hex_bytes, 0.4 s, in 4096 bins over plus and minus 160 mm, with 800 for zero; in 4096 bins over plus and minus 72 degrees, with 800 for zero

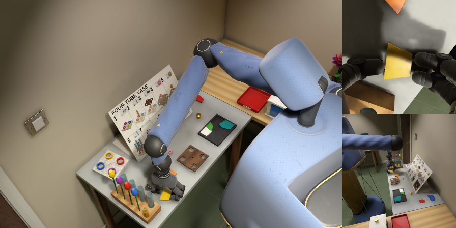R -97 1448 799, 1 100 0, 97 -1 -26, 41, tips 0 -33 159, 15 31 160, -15 31 160. Base. Camera 1460, -4 75 66, 100 5 0

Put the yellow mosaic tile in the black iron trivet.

8087FD810800800800C978008398028007BE8018007CC80A800800800
